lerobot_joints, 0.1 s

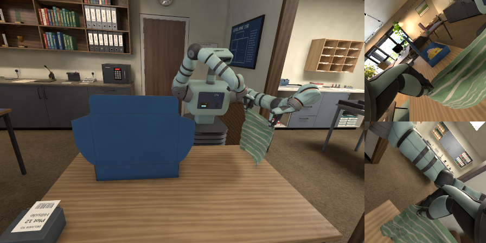R joints 158 25 -126 100 25 34 91, 362 157 287, -1 11 -99, -10 99 11, 0, tips 13 32 105, 19 41 105, 6 37 105. L joints 85 42 -28 55 147 -124 -10, 594 160 281, -10 -14 -98, -2 99 -14, 0, tips 11 -35 105, 18 -41 105, 4 -39 106. Torso joints 210. Base. Camera 1302 -373 566, -93 14 -35, 13 99 5
{"right_j1.pos": 157.8, "right_j2.pos": 24.9, "right_j3.pos": -125.6, "right_j4.pos": 99.8, "right_j5.pos": 24.8, "right_j6.pos": 33.8, "right_j7.pos": 90.8, "right_grip.pos": 0, "right_thumb_x.pos": 13.1, "right_thumb_y.pos": 31.7, "right_thumb_z.pos": 105.4, "right_index_x.pos": 18.7, "right_index_y.pos": 41.1, "right_index_z.pos": 105.2, "right_middle_x.pos": 5.8, "right_middle_y.pos": 36.9, "right_middle_z.pos": 105.3, "left_j1.pos": 84.9, "left_j2.pos": 42.0, "left_j3.pos": -28.3, "left_j4.pos": 54.6, "left_j5.pos": 146.8, "left_j6.pos": -123.9, "left_j7.pos": -9.7, "left_grip.pos": 0, "left_thumb_x.pos": 10.9, "left_thumb_y.pos": -34.8, "left_thumb_z.pos": 104.9, "left_index_x.pos": 18.1, "left_index_y.pos": -40.9, "left_index_z.pos": 105.1, "left_middle_x.pos": 4.0, "left_middle_y.pos": -39.2, "left_middle_z.pos": 105.9, "t1.pos": 210.4, "forward.pos": 0.0, "left.pos": 0.0, "turn_left.pos": 0.0}

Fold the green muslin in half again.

{"right_j1.pos": 157.6, "right_j2.pos": 25.0, "right_j3.pos": -125.4, "right_j4.pos": 99.9, "right_j5.pos": 25.6, "right_j6.pos": 33.7, "right_j7.pos": 90.5, "right_grip.pos": 0, "right_thumb_x.pos": 15.5, "right_thumb_y.pos": 55.3, "right_thumb_z.pos": 95.6, "right_index_x.pos": 15.6, "right_index_y.pos": 26.0, "right_index_z.pos": 98.5, "right_middle_x.pos": 3.9, "right_middle_y.pos": 30.8, "right_middle_z.pos": 101.5, "left_j1.pos": 85.1, "left_j2.pos": 41.9, "left_j3.pos": -28.6, "left_j4.pos": 54.2, "left_j5.pos": 147.2, "left_j6.pos": -124.5, "left_j7.pos": -9.5, "left_grip.pos": 0, "left_thumb_x.pos": 15.2, "left_thumb_y.pos": -58.0, "left_thumb_z.pos": 94.4, "left_index_x.pos": 16.4, "left_index_y.pos": -27.4, "left_index_z.pos": 98.5, "left_middle_x.pos": 4.1, "left_middle_y.pos": -31.0, "left_middle_z.pos": 101.7, "t1.pos": 211.1, "forward.pos": 0.0, "left.pos": -0.1, "turn_left.pos": 0.0}
